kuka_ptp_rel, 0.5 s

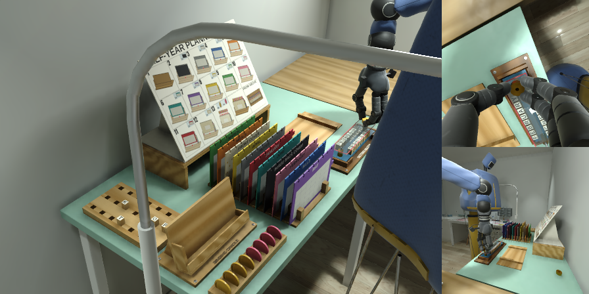R joints 93 61 -116 116 -68 -9 -29, 610 -397 73, 0 1 -100, -99 14 0, 15, tips 0 -19 175, 15 18 177, -15 19 177. Torso joints 816. Base. Camera -278 716 856, 71 -44 -56, -53 -85 0

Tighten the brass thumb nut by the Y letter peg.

PTP_REL {A1 0.72, A2 -0.04, A3 -0.60, A4 0.10, A5 0.16, A6 0.38, A7 6.13}
GRIP(21.2)
SET_thumb({thumb_x 0.0, thumb_y -18.7, thumb_z 6.5})
SET_index({index_x 0.0, index_y 14.9, index_z 3.5})
SET_middle({middle_x 0.0, middle_y 16.5, middle_z 4.6})
SET_torso({t1 -2.1})
